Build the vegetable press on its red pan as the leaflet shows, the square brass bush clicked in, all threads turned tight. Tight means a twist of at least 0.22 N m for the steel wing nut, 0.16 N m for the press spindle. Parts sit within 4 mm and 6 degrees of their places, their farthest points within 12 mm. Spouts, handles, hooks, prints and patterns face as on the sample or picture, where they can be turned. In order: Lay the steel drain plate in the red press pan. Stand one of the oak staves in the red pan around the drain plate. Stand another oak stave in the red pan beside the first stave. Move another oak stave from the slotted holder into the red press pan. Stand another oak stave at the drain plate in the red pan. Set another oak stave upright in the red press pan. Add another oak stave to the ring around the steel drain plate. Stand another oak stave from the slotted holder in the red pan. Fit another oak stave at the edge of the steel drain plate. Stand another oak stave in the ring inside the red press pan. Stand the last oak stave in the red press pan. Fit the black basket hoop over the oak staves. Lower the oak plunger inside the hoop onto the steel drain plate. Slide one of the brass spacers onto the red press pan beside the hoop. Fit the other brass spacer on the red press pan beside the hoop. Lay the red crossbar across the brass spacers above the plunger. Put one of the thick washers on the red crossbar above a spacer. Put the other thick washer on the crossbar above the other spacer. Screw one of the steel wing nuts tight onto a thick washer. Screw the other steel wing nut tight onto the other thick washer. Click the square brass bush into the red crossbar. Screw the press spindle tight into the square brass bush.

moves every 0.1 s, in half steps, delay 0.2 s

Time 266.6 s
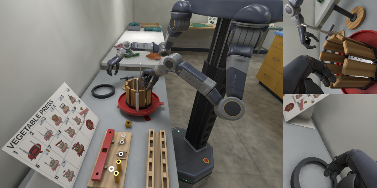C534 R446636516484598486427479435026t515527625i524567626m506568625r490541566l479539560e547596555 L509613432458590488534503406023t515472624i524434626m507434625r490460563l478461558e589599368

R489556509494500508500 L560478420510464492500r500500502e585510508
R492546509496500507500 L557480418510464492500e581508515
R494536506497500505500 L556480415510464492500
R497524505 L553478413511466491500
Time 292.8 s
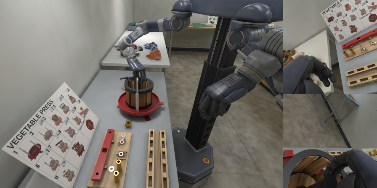C534 R497616459501599490566492425029t515525624i525568625m506569625r490543556l478542551e503556552 L555579339500600500598500521023t515472624i524434626m507434625r490460566l479461560e636580356

R502464501r500499503l500500503
R502444501l500500503e495468504
R503434502r500498503l500500502e493462500
R502440501e494470498
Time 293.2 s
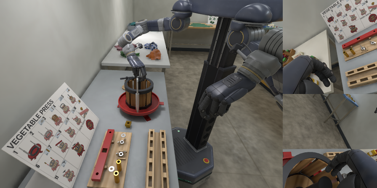C534 R497610459501599490566492425046t515517624i524577625m507577625r490541561l478540556e503555553 L555580339500600500598500521023t515472624i524434626m507434625r490460566l479461560e636580356

R502458501r500499503e497482501
R502478501r500500502l501500501e498492499
Re498496499
Rr500501501
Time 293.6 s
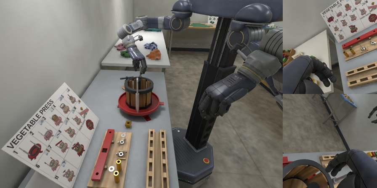C534 R498599459501599490566492425046t515516624i524577625m507577625r490539564l478540558e502548553 L555579339500600500598500521023t515472624i524434626m507434625r490460566l479461560e636580356

Rr500501501l500499501
R502496501
R502488501e498490499 L502488501e500488500
R502474501e498474499 L502472501e500472500
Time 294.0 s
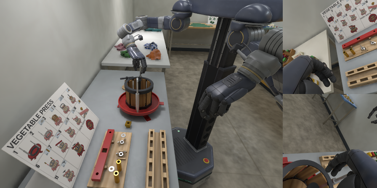C534 R497599459501599490566492425046t515516624i524577625m507577625r490540566l479539559e502547554 L555579339500600500598500521023t515472624i524434626m507434625r490460566l479461560e636581356

R501460503e498462499 L502458501e498458499
R502450504e498456499 L503450502e498452496
R503448502e498454499 L503448502e497452493
R502456501e498460499 L502456501e498458496
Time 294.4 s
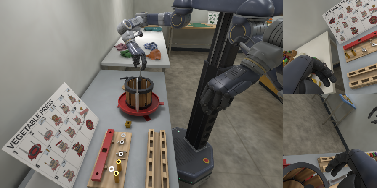C534 R497592459501599490566492425046t515516624i524577625m507577625r490540566l478539560e502542553 L555573339500600500598500521023t515472624i524434626m507434625r490460566l479461560e636575356

R502462501e499464497 L500462500e498460499
R502470501e499466497 L501470503e499466504
R502484501e499478497 L503484502e500480507
hold
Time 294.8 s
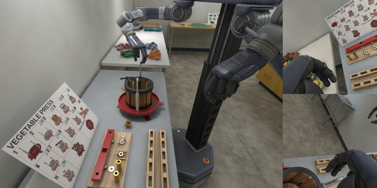C534 R498583459501599490566492425046t515516624i524577625m507577625r490540566l478539560e502533554 L555563339500600500598500520023t515472624i524434626m507434625r490460566l479461560e635565355

hold
L501498503
hold
B500500499
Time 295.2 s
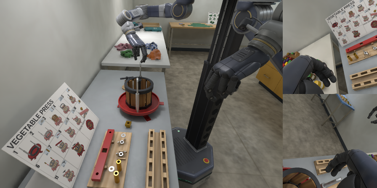C534 R498582459501599490566492425046t515516624i524577625m507577625r490540566l478539560e502530554 L555562339500600500598500521023t515472624i524434626m507434625r490460566l479461560e636563356

L502498501 B501503491
B504509475
B508516457
B511521445
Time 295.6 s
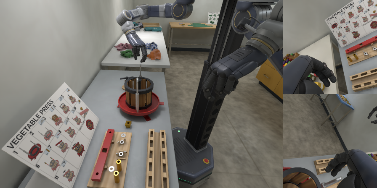C534 R498582460501599490564492424046t515516624i524577625m507577625r490540566l478539560e503530554 L553562339500600500598500519023t515472624i524434626m507434625r490460566l479461560e635563355

B511522439
B511521441
B509518450
B506513465
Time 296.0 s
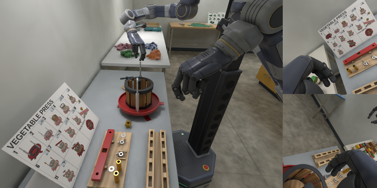C534 R497582467499600490551492414046t515516624i524577625m507577625r490540566l478539560e517530559 L531563338500600500600500502023t515472624i524434626m507434625r490460566l479461560e616563342

B503506483
hold
hold
hold
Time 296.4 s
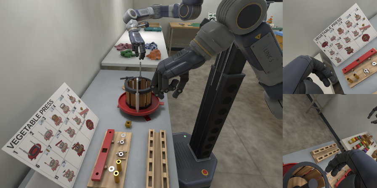C534 R497582471498599490543492410046t515516624i524577625m507577625r490540566l478539560e528530561 L520562340500600500600500493023t515472624i524434626m507434625r490460566l479461560e602563335

hold
hold
hold
hold
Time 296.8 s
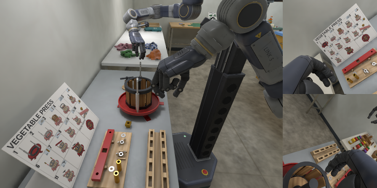C534 R497582471498599490543492410046t515516624i524577625m507577625r490540566l478539560e527530561 L520562340500600500600500493023t515472624i524434626m507434625r490460566l479461560e603563335

hold
R506494513500504500500 L493514503500502500500t500503500i499497499m500497500
R508488524500512500500 L482534502500504500500
R511480538500520500500 L469554503500506500500i500498500
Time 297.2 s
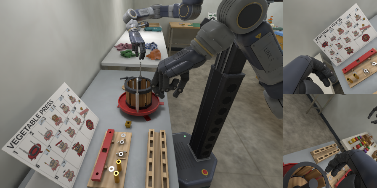C534 R497582471498599490543492410046t515516624i524577625m507577625r490540566l478539560e527530561 L520563340500600500600500493023t515472624i524434626m507434625r490460566l479461560e603563335

R515474553501526498500e566480538 L461570505500508500500
R518470567501532498500e583474541 L455582506499510502500
R518466574501536498500 L453588505499510502500
R517464576502538497500 L453590505499508502500e485528526
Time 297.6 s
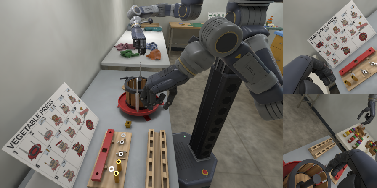C534 R500577481497600491527492404046t515516624i524577625m507577625r490540566l478539560e537528568 L512576341500600500599500488029t515475624i524431625m507431625r490460566l479461560e600569339

R516466573502538497500 L456592505499508502500e486524524
R513468571501538498500 L457592503499508502500
R510470569501536498500 L459592504499508502500
R506472567502536497500e574478501 L459592504500508500500
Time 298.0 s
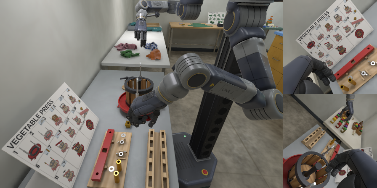C534 R503570497496600493499493400046t515516624i524577625m507577625r490540566l478539560e559523574 L502596342500600500598500481029t515475624i524431625m507431625r490460566l479461560e597575344

R501474563502538497500e569474497 L457592503500508500500
R496478560501538498500e559480494 L456592505499506502500
R491484557501536498500e538534496 L456590505499506502500
R485488552501538498500e515594495 L460580502499506502500
